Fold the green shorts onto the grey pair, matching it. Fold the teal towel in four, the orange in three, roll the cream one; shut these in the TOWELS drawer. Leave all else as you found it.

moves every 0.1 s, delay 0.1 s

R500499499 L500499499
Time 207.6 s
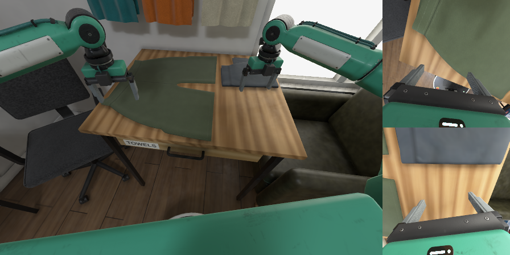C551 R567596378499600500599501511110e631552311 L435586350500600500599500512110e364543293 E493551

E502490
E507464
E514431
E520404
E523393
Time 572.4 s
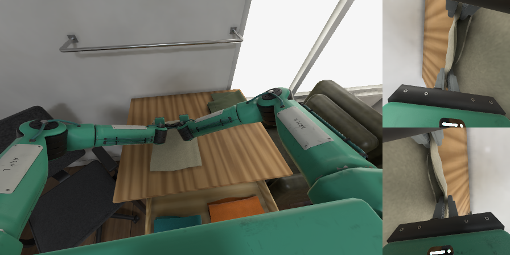C549 R489663404488555583492416554010e568578338 L455663399488554583508584446009e396584309 E491549

L500499499
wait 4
R501499500 L500499500
hold
hold
hold
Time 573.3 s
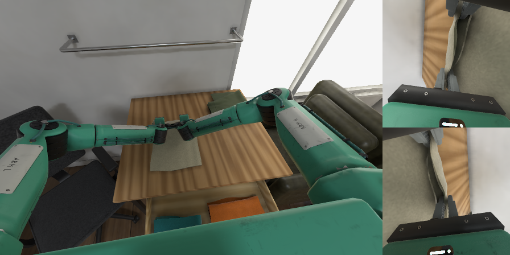C549 R489663404488555583492416554010e568578338 L455663399488554583508584446009e396584309 E491549

R500498500501500500500 L500498499500501500510
R500497500501500500510 L501497499e502496502
R500496499501500500509 L500496499
R500496499 L501496498
R500497499
R500497498 L500498498
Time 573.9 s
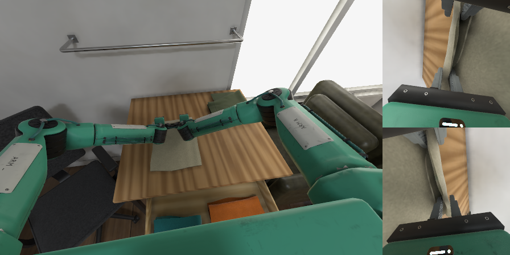C549 R489662404488554583492416553019e568578338 L455662399488555583508584446019e395583310 E491549

R501498495 L500498496
R501498493500500500503 L501497493500500500503
R501498491e501498500 L501497491
R502497490e499496501 L502497489
R502497489e502499500 L502498489
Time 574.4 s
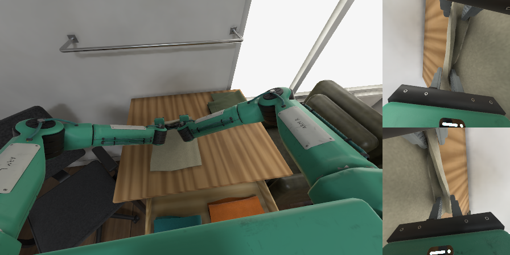C549 R489661401488554583492416553022e569577338 L455661396488555583508584446022e394583309 E491549

R502497488499500500506e503500500 L502497488499500500506
R502496487495500499500e503494501 L502496487496500500500
R502494486491500499506e504488502 L502493486491500499506
R502491485488500498500e505484502 L502491485488499498500
R504491484487500498506e505482502 L502490484487500498506
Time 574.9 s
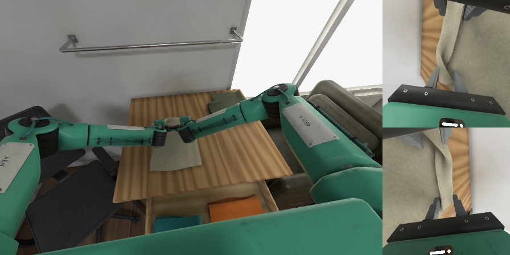C549 R490659395488561578491421561034e572572338 L456659389489562578509578439034e391578309 E491549

R504490484486500498500 L502490484486500498500
R503491485485500497504 L502491485485500498504
R502492487484500497500 L502493487484500498500
R502494488484500497505 L501494489484500498505
R502495489483500497500 L501494489483500498500
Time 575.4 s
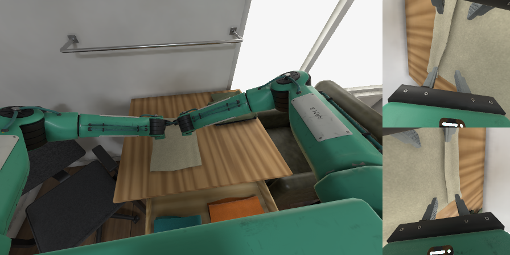C549 R492656388491579561488438578044e574564339 L457656383491579561511561422044e389571310 E491549

R502495489482500497504 L501493489482500498504
R502493489482500497500e496490501 L502493489482500498500
R502493488482500497504e495493501 L502494489482500498504
R502493488481500497500e494497501 L502494488481500497500e508495505
R502494488481500497505 L501493489482499497504
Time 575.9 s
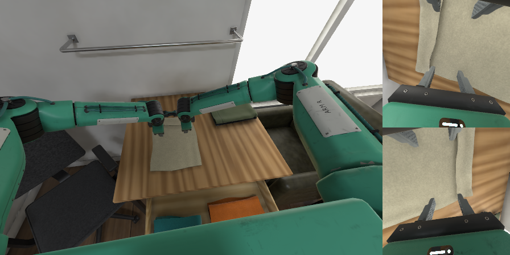C549 R492652382496595529486470594057e573557340 L458652377495596529513529405057e391564311 E491549

R502494489482500497500 L502493490483499497500
R502495489483500497504 L502494490483500498505
R501495490484500497500 L501494491483500498500
R501494491484501497504 L501494491484500498504
R501495492486501498500 L501495492486500498500
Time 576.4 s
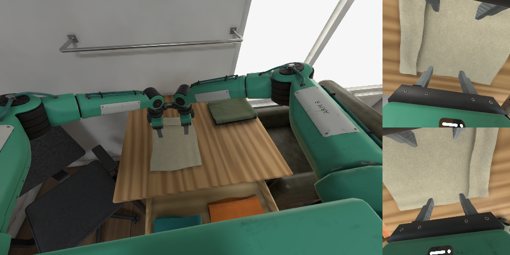C549 R493649377501600498485502599070e570560340 L459649372500600497514497401070e395565313 E491549

R501496493488500499500 L501496493488500498500
R501497495493500499500 L501498495493500499500
R501498498497500499500
L500498499500500500500
R501499499 L500498499
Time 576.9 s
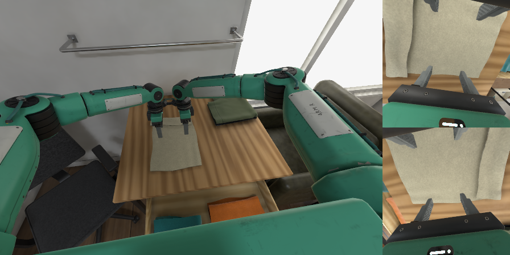C549 R493648375502598483486517597070e567563340 L459648370502598483514483403070e397567314 E491549

hold
B507500500
B517500500
B529500500
B537500501
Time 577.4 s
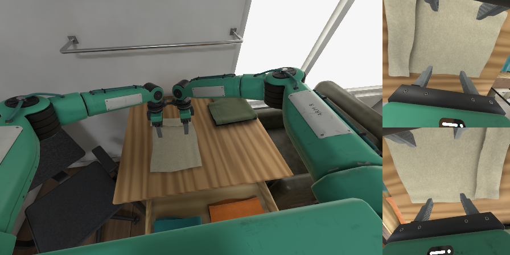C549 R493648376503599483486517598070e567563343 L459647371502599483514483402070e397567317 E491549

B541500501
B540500501
B536500500
B528500500
B516500500
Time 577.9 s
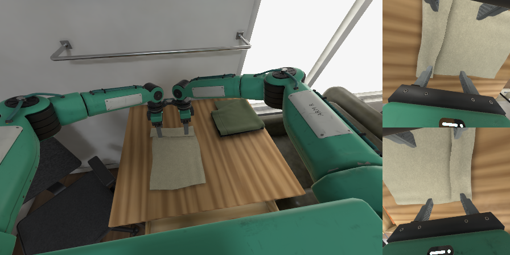C549 R493648374503598483486517597070e568562340 L459648369503598483514483403070e397567314 E491549

hold
hold
hold
L500500500
hold
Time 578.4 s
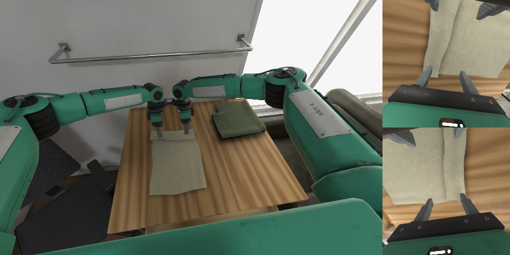C549 R493647375503599483486517598070e568562341 L459647370502599483514483402070e397567314 E491549

hold
hold
R500498498
hold
hold
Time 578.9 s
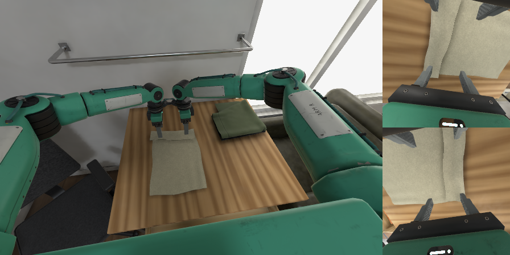C549 R493648375503599483486517597070e567562340 L459648370503598483514483403070e397567314 E491549

R501503496502500500497 L500503496502500500496
R502506491503501500500 L501506491503501500493
R502508486504501501496 L501509488504502501500
R502510484505502501492 L501510486505502501496
R502513482505502501500 L501513484505501501500
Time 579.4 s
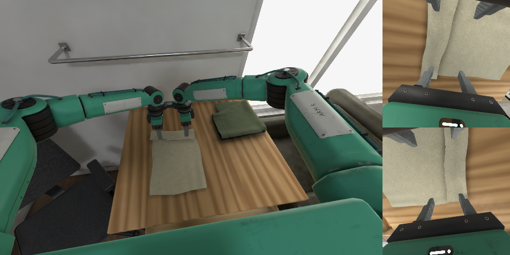C549 R494650372502599487487513598063e570563340 L460650367502599487513486402063e395568313 E491549

R502514482505501501497 L501514483505501500497
R502514482505501501500 L501514484505501500500
R502514483505502501496e505502499 L501514485505502500496
R502513486505502501500e501501500 L501513487505502501500
R502511490504501501500 L501512491504501501500e499502499
